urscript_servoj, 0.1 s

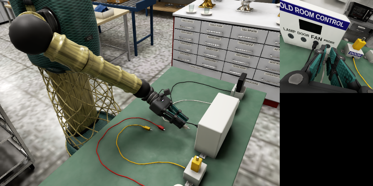R joints 109 29 39 109 10 59 129, 879 -139 946, 91 1 -42, 0 -100 -1, 13. Torso joints 709. Camera 1129 -726 1583, -50 62 -60, 81 59 -6
servoj([1.8940, 0.5034, 0.6744, 1.8995, 0.1756, 1.0304, 2.2524])
rq_move(226)
set_torso([0.709])

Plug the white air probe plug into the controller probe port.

servoj([1.8721, 0.4956, 0.6769, 1.8352, 0.1653, 0.9839, 2.2461])
rq_move(255)
